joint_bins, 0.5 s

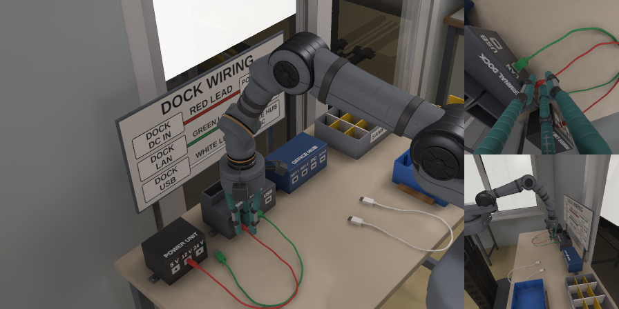R joints 1 -6 69 81 -9 34 -100, 645 35 47, 1 0 -100, -99 -11 -1, 25. Torso joints 882. Base. Camera -48 754 1039, 56 -56 -61, -74 -67 -7

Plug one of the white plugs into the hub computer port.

125 157 95 185 134 101 121 49 128 128 128 128
